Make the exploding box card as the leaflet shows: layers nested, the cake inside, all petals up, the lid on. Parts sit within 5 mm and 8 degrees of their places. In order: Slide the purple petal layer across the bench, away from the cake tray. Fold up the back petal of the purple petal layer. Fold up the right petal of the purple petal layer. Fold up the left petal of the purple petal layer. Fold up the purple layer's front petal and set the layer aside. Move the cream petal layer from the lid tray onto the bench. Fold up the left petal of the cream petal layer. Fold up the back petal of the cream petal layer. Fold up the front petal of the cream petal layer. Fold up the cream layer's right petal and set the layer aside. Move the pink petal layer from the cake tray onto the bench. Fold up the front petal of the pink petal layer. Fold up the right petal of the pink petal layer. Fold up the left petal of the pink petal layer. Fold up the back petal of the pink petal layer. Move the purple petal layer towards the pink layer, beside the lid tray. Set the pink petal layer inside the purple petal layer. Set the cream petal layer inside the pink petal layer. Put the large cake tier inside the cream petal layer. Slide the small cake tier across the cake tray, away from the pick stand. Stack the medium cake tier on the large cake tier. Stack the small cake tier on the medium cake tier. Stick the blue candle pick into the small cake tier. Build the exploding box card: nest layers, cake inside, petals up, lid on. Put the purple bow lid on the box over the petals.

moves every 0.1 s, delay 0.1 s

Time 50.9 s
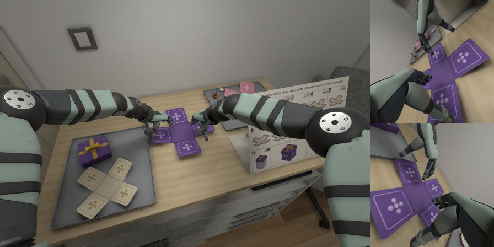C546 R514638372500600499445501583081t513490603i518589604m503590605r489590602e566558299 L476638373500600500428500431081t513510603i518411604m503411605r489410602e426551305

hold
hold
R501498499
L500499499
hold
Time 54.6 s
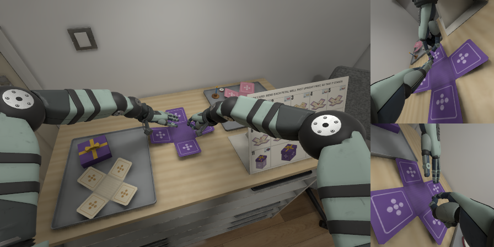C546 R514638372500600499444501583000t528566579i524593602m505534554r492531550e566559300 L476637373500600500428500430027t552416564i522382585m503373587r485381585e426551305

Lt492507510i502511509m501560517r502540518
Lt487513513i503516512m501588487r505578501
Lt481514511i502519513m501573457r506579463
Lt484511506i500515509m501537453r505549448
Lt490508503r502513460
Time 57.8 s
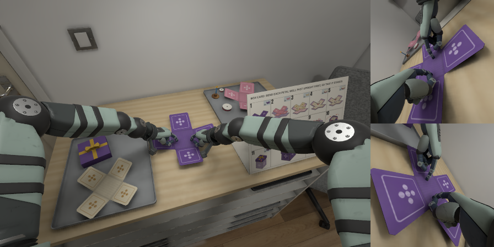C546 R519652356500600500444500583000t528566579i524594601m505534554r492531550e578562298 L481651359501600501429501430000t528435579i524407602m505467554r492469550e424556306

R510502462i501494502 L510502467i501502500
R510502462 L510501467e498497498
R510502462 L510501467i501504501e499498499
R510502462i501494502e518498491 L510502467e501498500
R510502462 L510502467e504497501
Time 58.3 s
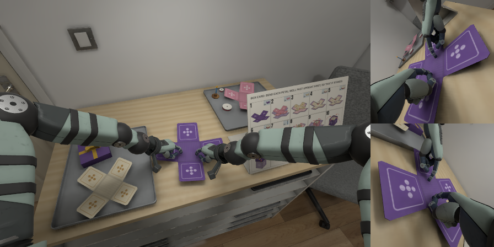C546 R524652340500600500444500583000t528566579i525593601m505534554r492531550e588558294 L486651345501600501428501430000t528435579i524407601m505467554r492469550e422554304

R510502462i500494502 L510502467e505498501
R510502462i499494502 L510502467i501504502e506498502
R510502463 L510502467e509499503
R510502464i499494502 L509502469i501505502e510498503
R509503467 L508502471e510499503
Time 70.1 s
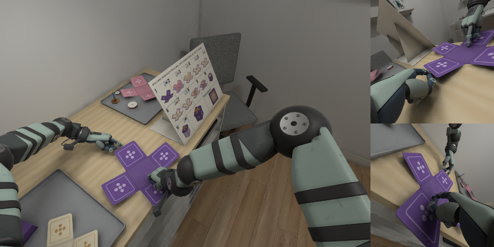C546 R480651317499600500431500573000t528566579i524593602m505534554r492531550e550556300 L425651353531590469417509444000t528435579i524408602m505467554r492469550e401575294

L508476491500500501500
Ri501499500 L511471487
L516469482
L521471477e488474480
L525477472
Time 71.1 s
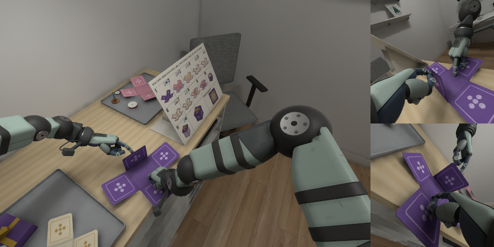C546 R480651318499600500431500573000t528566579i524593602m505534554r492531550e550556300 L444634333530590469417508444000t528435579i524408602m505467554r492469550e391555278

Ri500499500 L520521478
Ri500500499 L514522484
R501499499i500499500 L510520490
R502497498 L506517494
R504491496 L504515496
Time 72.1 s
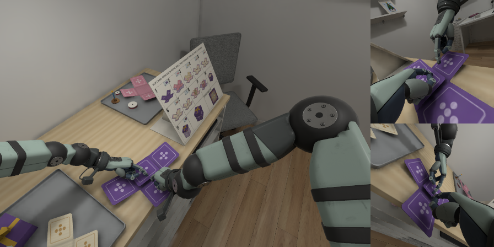C546 R487641311500600500431500573000t528566579i524592602m505534554r492531549e558545296 L454651323530590468417508444000t528435579i525407602m505467554r492469550e392561281

R507489492 Li499500500
hold
hold
hold
Li499501501
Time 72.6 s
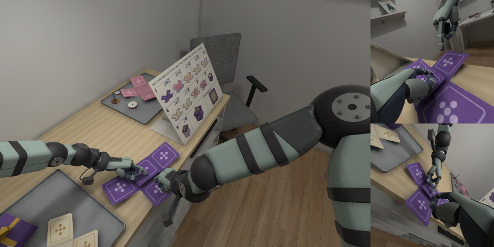C546 R489637308500600499431501573000t528566579i524592602m505534554r492531549e559543295 L453651323530590468417508444000t528435579i525407602m505467554r492469550e392562282

hold
L499496501
R500499499 L496490504
L491483510i499501500
L485478516
L480478521i500500499
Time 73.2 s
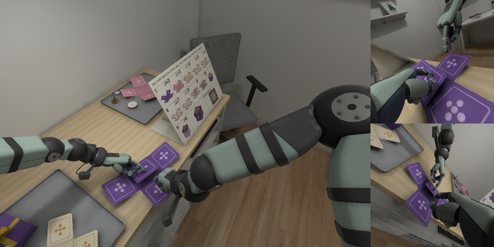C546 R489637308500600499431501573000t528566579i524592602m505534554r492531549e559542295 L449645328530590468417508444000t528435579i524408602m505467554r492469550e391559280

L477485525
R502499503500500501500 L477488525500500499500
R505499509498500502500 L479485523
R508499518496499504500 L485475517
R511498526495499506500 L493464508
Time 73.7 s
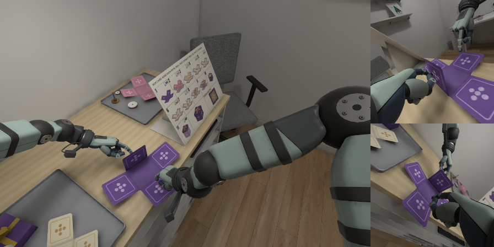C546 R490636312497600496431501572000t528566579i524592602m505534554r492531549e564544295 L438636339531590468417509444000t528435579i524408602m505467554r492469550e394557282

R513498531494499507500 L504465496e496487488
R513497533494499508500 L515478483500500501500
R513498534494499508500 L518497479
R512498534494499508500 L515512482
R512499534493499507500 L507517492
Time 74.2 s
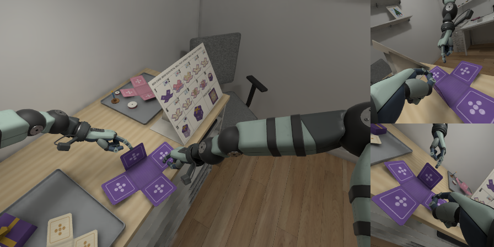C546 R496635331483597484430500571000t528566579i524592602m505534554r492531549e577551296 L444630334530590468417508444000t528435579i524408601m505467554r492469550e391553277

R513498534493499507500 L496513504
R513498533494499508500 L488507512
R513498533494499508500e502521505 L485503516
R511499532494499507500e497522506 L486501515
R510502529494499507500 L489500512
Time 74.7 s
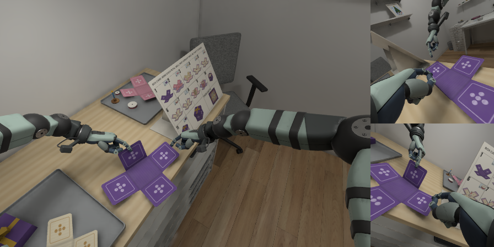C546 R501635347473592473428499570000t528566579i524592602m505534554r492531549e579560298 L438633339531590468417508444000t528435579i524408601m505467554r492469550e393556281

R506510520496499505500 L493498506
R502520508498499503500 L498494501
R498524499 L503488495502499501500
R498522496 L506482487504498504500
R498514496 L508482477507495508500e486485470
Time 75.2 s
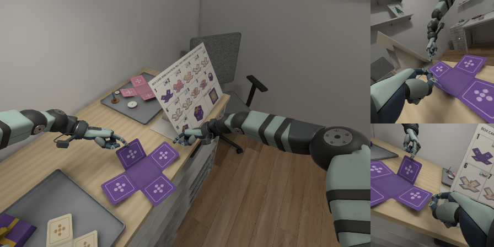C546 R501644352469590469427499569000t528566579i524592602m505534554r492531549e575570300 L437629339529591471418508443000t528435579i524408601m505467554r492469550e392553278

R499506497 L510486465512491514500e475498454
L511493457514490517500e469520448
L512497455515490518500e472543454
L510505464513492516500e481557472
L507517477510495512500
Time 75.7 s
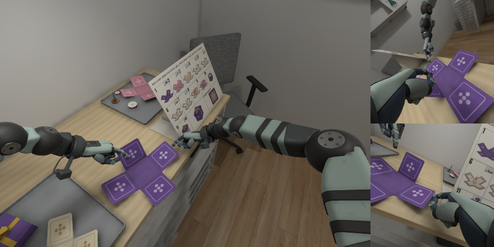C546 R501646352469590469427498569000t528566579i524592602m505534554r492531549e575571301 L443627322506600496427502432000t528435579i524408601m505467554r492469550e379568257

L502530488505497507500
L501537495
L500537497e501497505
R501499498 L500529498e501493507
L500519498
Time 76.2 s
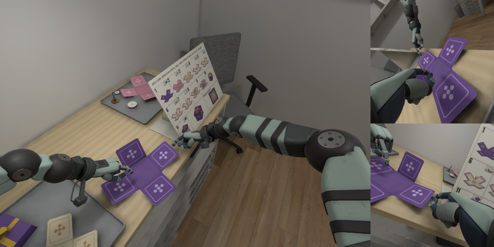C546 R501645352469590469427498569000t528566579i524592602m505534554r492531549e575571300 L443644319500600500429500430000t528435579i524408601m505467554r492469550e379573256

L500508499
hold
hold
R501500498 L502501497
R502502498 L503504496
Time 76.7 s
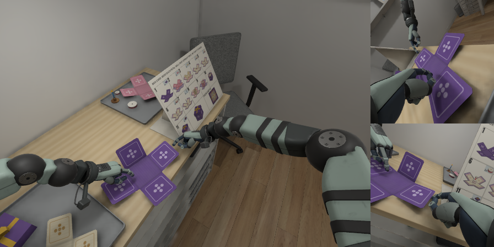C546 R501645352469590469427498569000t528566579i524592602m505534554r492531549e575571301 L443646319500600500429500430000t528435579i524408601m505467554r492469550e379573257

R504505497 L505508494
R505507496 L506510494
R505508494 L505510494
R505508494 L504507495500500499500
R505508494
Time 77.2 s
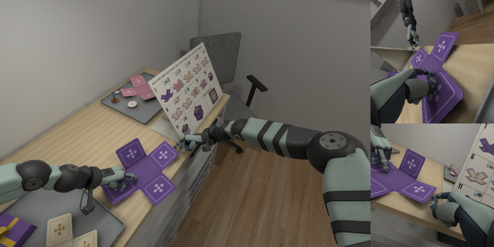C546 R503650350469590469427498569000t528566579i524592602m505534554r492531549e576572300 L445651317501600501429501430000t528435579i524406601m505467554r492469550e380570259

R503507494 Li501500501
R500504494
R497501494 Li501502501
R496497494 Li500503501
R496494494 Li500503501
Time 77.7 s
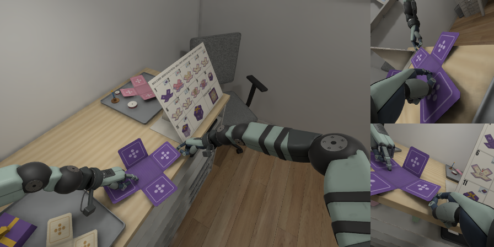C546 R502651348469590469427498569000t528566579i524592602m505534554r492531549e577573300 L445651317501600501429501430000t528435579i524405601m505467554r492469550e380571259

R497488495 Li500504502
R496484494
R492477491500500500500 Li500504502
R489472487
R484470483 Li500505501
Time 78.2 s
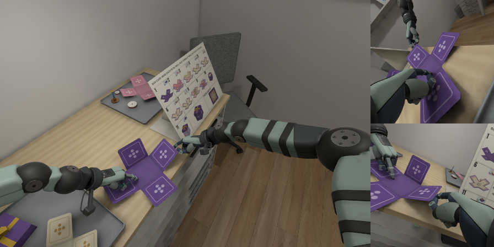C546 R499642344468590469428498569000t528566579i524592602m505534554r492531549e579566299 L446651317502600501429502430000t528435579i524406602m505467554r492469550e380571259

R479471479
R475478475
R472485473e493492501
R471493471 Li500505502e501496504
R471501471
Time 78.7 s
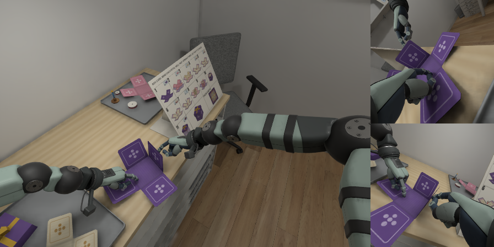C546 R486632332468590469428498569000t528566579i524592602m505534554r492531549e576560299 L446651317501600501429502430000t528435579i524407601m505467554r492469550e380571259

R472511472
R474517475
R480521480
R486522485 Li500506502
R492520490 L499499497
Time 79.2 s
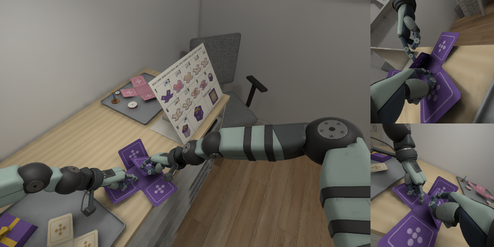C546 R474641320469590469428499569000t528566579i524592602m505534554r492531549e568565301 L446651317501600501429502430000t528435579i525407601m505467554r492469550e380572259

R495517494 L498497497
R497515496 L496492495i500505502
R499514497 L493485491
R500510498i500501499 L487476485i500500501e498553465
R500506498i500500499 L481471479i500496499e502550464
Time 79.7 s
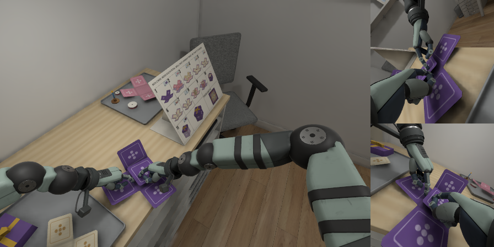C546 R472649318468590469428499569000t528566579i524592602m505534554r492531549e565570302 L443645314501600500428501430000t528435579i525412604m505467554r492469550e379586249

L480473480
L486478485
Ri500500501 L493487492i500498499
hold
hold
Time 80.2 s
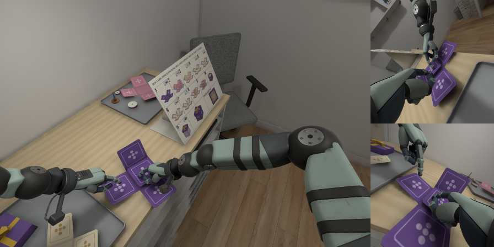C546 R472649318468590469428498569000t528566579i524593602m505534554r492531549e565570302 L436637308501600500429501430000t528435579i525408602m505467554r492469550e380595241

L500499499
Ri500501499
R501499499
R505494501 L496502498501504500500
R509488503501500501500i500499500 L490505497502509499500e501506488
R516481508 L483509496504514497500e502505484
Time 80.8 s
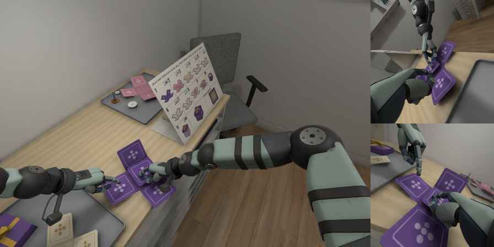C546 R474647319468590469428498569000t528566579i525593601m505534554r492531549e567569302 L434638308501600501424502435000t528435579i525407602m505467554r492469550e380596239

R522478513 L477512495505518496500e501501484
R527482520 L474514494506521497500
R528489522 L474513495506521497500
R527487522 L478511496505518497500
R523480519e515492494 L484508497503514498500e496485505
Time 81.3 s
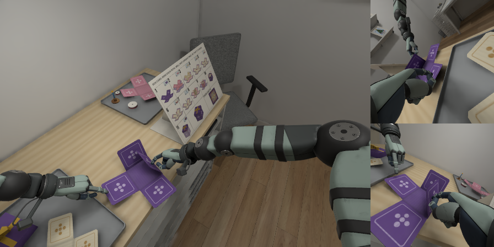C546 R486639329468590470428497569000t528566579i524592602m505534554r492531549e576563299 L422645306510599508408512464000t528435579i525407602m505467554r492469550e381596234

R514469511 L492504497502508500500e496486504
R505462501
R492470490 L500499498
R483486483 L500499499
R481505482
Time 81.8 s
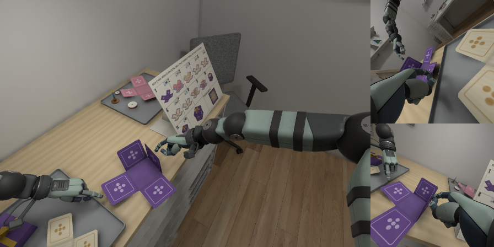C546 R486626329468590470428497569000t528566579i524592602m505534554r492531549e578555297 L419646305510599509405513470000t528435579i525407602m505467554r492469550e379593234

R486515487
R498517497
R509511506 L502499499500500500500
R518506513
R520502514
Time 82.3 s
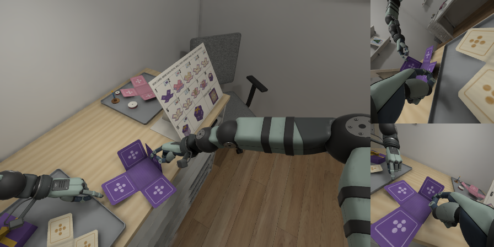C546 R486632329468590470428497569000t528566579i524592602m505534554r492531549e577559298 L420646305510599509405513470000t528435579i525407602m505467554r492469550e380593234

R517500513
R513500510
R507498505
R502494500
R498487495502501498500
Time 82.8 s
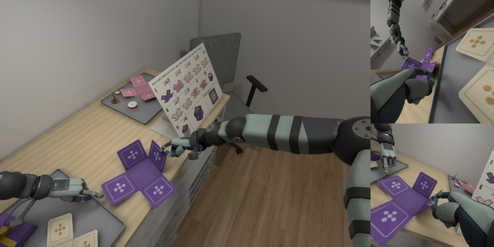C546 R491632334468590470428497569000t528566579i524592602m505534554r492531549e580559297 L420646305510599509405513470000t528435579i525407602m505467554r492469550e380593234

R496482490504502496500
R494484484509502490500
R493490479513503484500
R493496476516504481500e467468495
R494501477516504481500e461472495 L500499499
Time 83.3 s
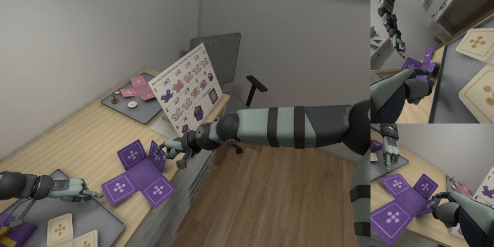C546 R488626325489599490431499573000t528566579i524592602m505534554r492531549e571544295 L420646305510599509405513470000t528435579i525407602m505467554r492469550e380592234

R496512484512503486500e465487500
R498524491507502492500
R501536496502501496500
R501539498
R501533499
